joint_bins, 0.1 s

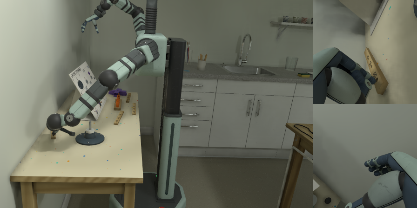R joints 170 57 50 110 80 -20 -43, 434 -320 465, 0 0 -100, 100 0 0, 81, tips 13 -10 103, 18 89 104, 3 90 105, -11 90 102. L joints 64 52 54 42 -39 -63 -112, 511 360 26, 33 -32 -89, -7 93 -37, 0, tips 17 -37 68, 15 -38 104, 5 -37 63, -8 -34 56. Torso joints 794. Base. Camera 148 1633 620, -9 -95 -31, -99 7 7

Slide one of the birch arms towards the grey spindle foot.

128 128 128 128 128 128 128 255 128 128 128 128 128 128 128 128 128 128 128 128 150 135 104 152 128 147 132 0 128 128 128 128 127 128 128 128 128 128 128 128 128 128 128 128
